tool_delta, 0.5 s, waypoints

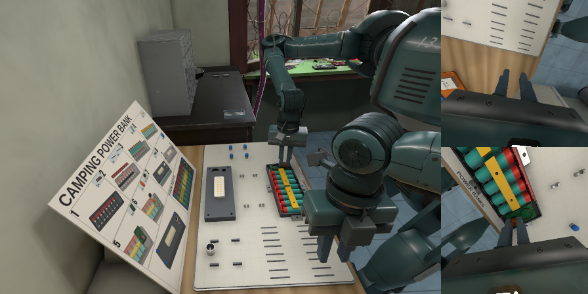R 183 457 642, 0 100 0, -97 0 24, 10. L 164 361 246, 0 100 0, 100 0 1, 23. Base. Camera 499, -3 52 85, 100 5 0

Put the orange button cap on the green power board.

R500501497500500502490 L500499499499501499500 B500500500
